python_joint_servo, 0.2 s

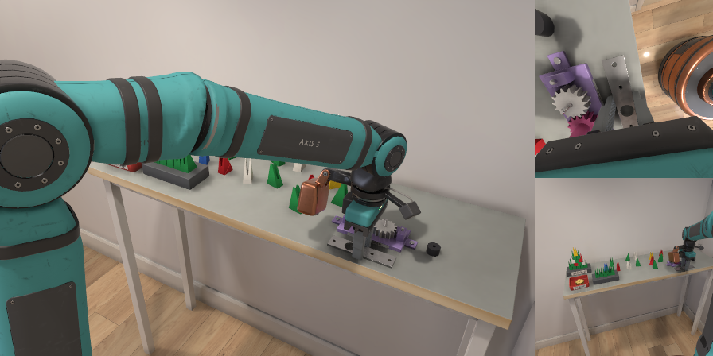R joints 5 3 110 0 67 -114, 656 -52 13, 0 0 -100, -95 -33 0, 31. Camera 84 -456 587, 54 66 -52, 77 -63 -1
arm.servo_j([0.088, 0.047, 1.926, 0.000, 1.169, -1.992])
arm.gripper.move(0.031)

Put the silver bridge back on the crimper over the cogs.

arm.servo_j([0.088, 0.030, 1.885, 0.000, 1.227, -1.992])
arm.gripper.move(0.020)
